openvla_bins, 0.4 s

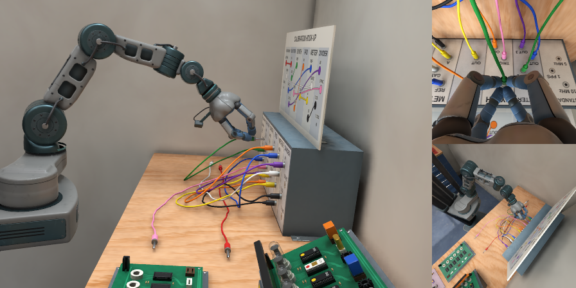R 107 -33 1290, 69 70 17, 50 -64 59, 5, tips 0 -17 156, 18 0 156, 0 7 151, -11 0 152. Base. Camera 447, 6 -97 -23

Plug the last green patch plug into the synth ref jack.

130 130 129 128 128 128 0 128 120 133 140 128 137 128 139 136 116 128 136 128 128 128
